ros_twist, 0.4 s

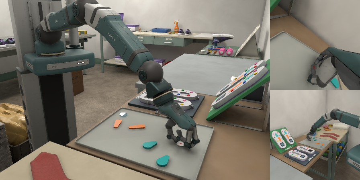R 802 114 3, 0 0 -100, 99 13 0, 10, tips 17 28 107, 18 63 108, 7 43 70. Camera 1171 -352 388, -74 58 -34, 62 79 0

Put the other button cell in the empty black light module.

twist: {linear: {x: 0.001, y: -0.001, z: 0.007}, angular: {x: 0.00, y: 0.00, z: 0.00}}
gripper: {position: 0.000}
thumb: {thumb_x: 0.000, thumb_y: 0.000, thumb_z: 0.000}
index: {index_x: 0.002, index_y: -0.002, index_z: -0.002}
middle: {middle_x: 0.000, middle_y: 0.000, middle_z: 0.000}
